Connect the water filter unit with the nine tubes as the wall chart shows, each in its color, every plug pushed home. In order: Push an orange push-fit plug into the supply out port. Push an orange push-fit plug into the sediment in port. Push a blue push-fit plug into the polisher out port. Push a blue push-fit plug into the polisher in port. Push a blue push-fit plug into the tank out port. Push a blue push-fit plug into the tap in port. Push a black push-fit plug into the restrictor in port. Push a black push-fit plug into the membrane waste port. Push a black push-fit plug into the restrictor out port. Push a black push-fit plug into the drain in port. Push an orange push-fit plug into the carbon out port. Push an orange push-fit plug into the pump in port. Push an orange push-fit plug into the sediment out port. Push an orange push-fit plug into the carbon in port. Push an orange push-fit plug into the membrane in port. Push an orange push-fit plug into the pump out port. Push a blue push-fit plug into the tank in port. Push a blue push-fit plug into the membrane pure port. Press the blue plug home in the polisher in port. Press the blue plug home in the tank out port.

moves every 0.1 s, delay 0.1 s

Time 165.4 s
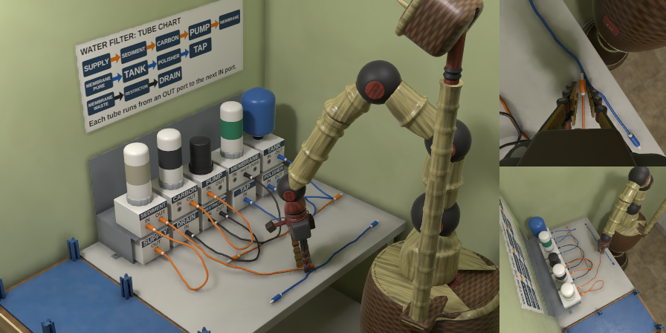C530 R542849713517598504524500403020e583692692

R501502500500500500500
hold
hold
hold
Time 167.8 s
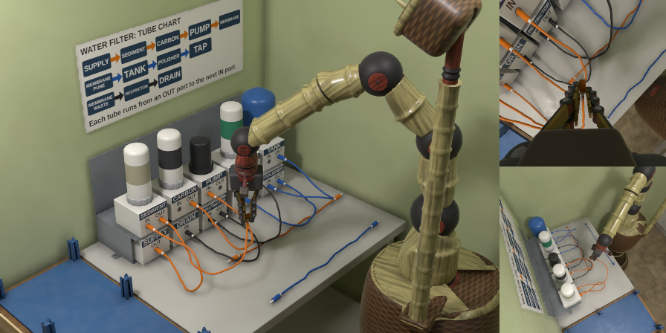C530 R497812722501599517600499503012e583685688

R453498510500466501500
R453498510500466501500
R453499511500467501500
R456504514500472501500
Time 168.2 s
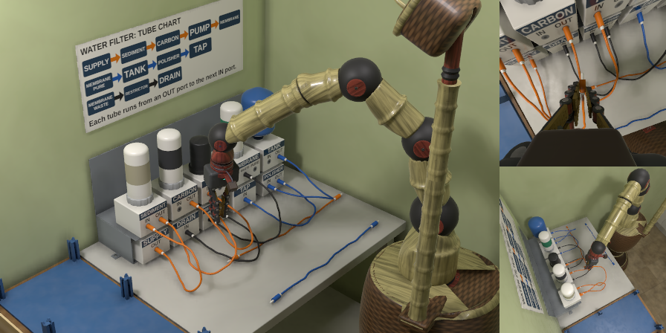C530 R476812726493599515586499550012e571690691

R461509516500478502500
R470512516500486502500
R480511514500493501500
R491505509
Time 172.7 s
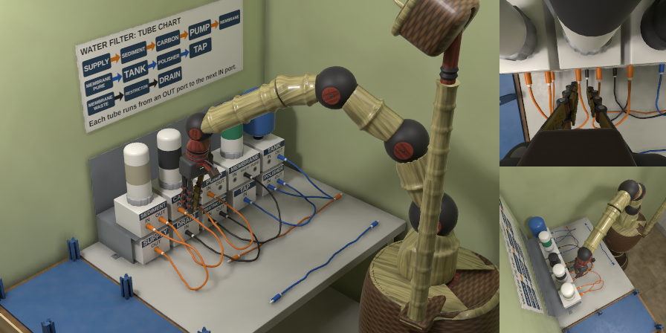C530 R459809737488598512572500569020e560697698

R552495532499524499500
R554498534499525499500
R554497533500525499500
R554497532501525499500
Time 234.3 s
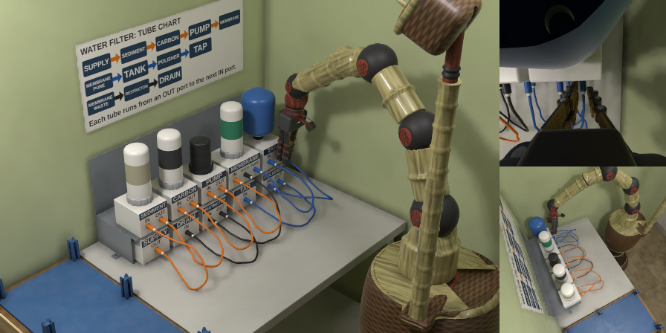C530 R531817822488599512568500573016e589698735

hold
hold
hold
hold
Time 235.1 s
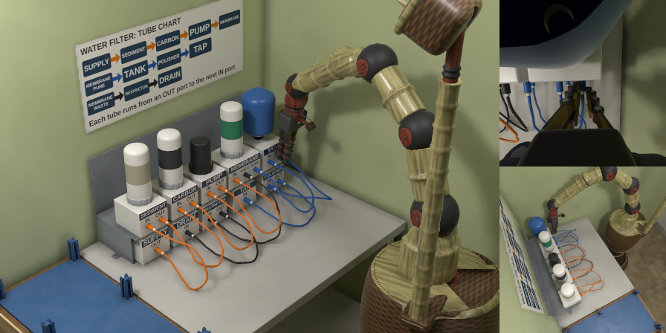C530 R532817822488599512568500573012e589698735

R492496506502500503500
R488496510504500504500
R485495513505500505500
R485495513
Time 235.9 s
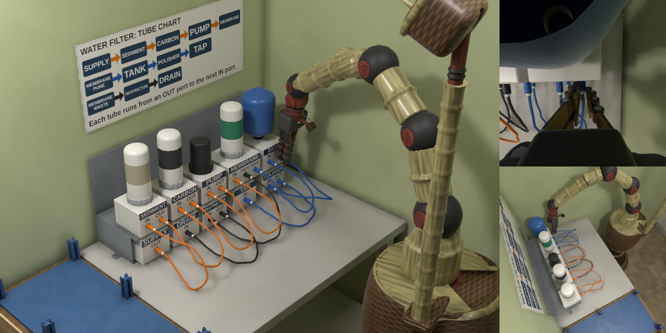C530 R531817822487598512569500573012e588700737

R502498496500500500500
R503498496
hold
R502498496
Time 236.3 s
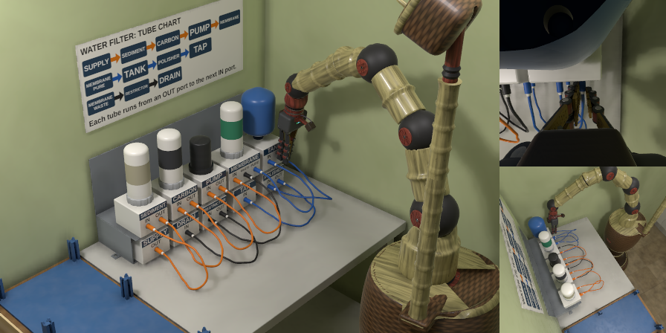C530 R531817822488599512569500573012e589698736

hold
R502498496500500500510
R502498496500500500508
hold
hold
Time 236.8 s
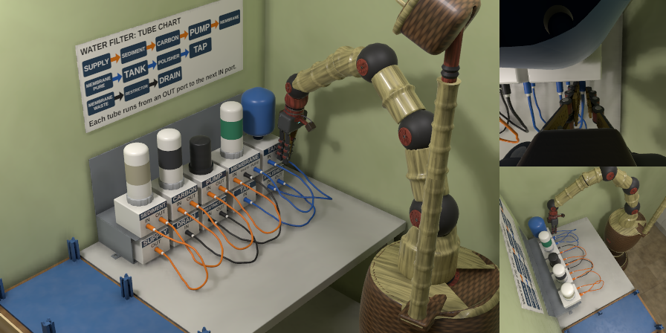C530 R531817822488598512569500573012e589698735

hold
hold
R501498499
R504490496
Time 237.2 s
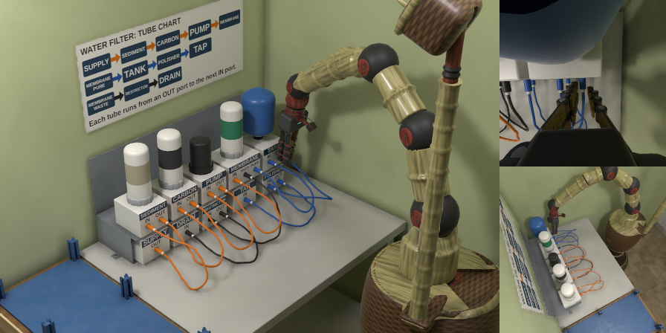C530 R532817822488599512569500573020e589698735

R508481491
R513471486
R518467482500500500510
R522463478
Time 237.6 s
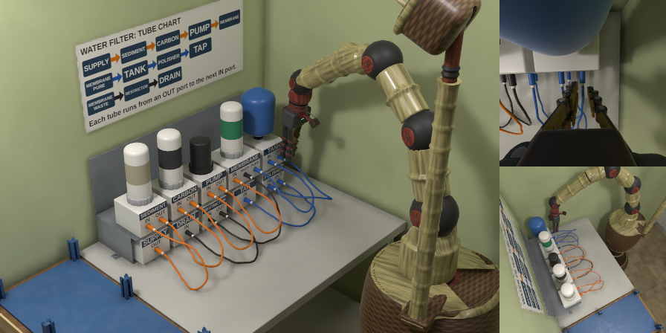C530 R535811819487598512569500573020e593693731

R526462474500500500519
R529461471
R530462470499500499523
R528465472
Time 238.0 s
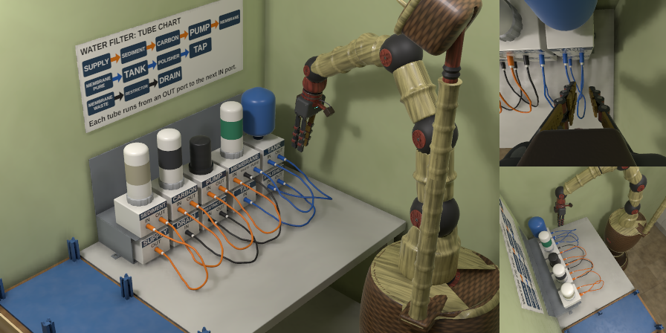C530 R546796809487598513569500573031e603683717

R524469476499499499510
R518477482
R513484488
R507492494
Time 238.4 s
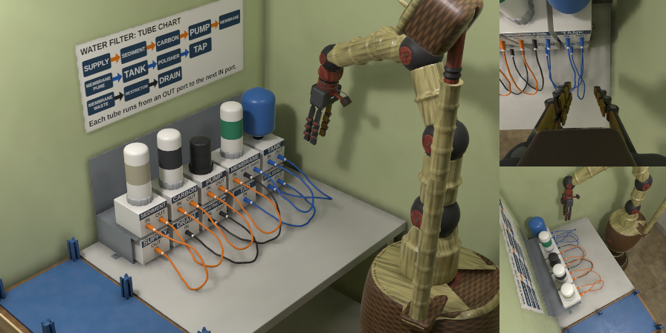C530 R556783799487598512568500573049e611677704

hold
hold
hold
hold
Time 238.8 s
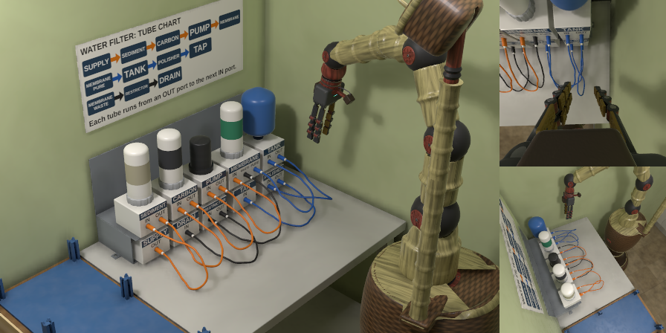C530 R557782798488599512568500573049e612677702

hold
hold
hold
hold
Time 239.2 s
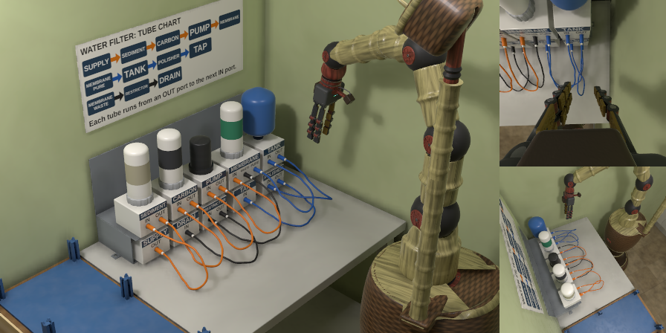C530 R557781798488599512568500573049e612677702

hold
hold
hold
hold
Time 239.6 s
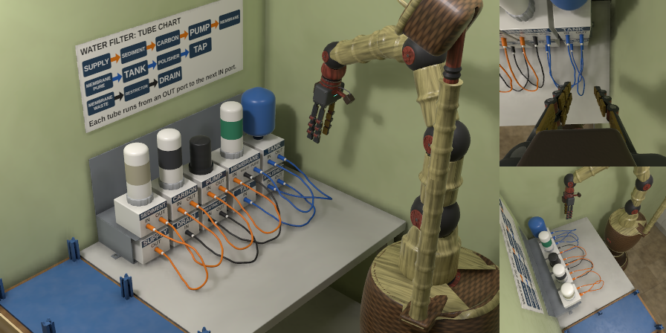C530 R557781798488599512568500573049e612677702

hold
hold
hold
hold
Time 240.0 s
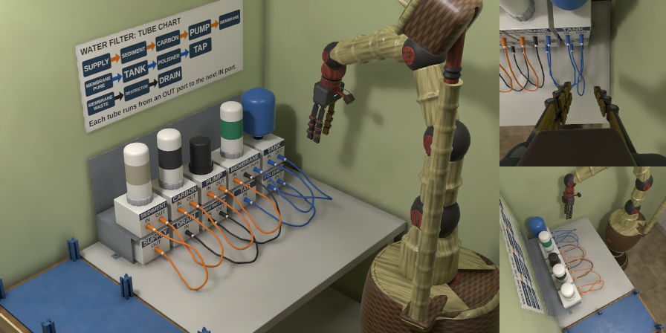C530 R557781798488599512568500573049e612677702

done
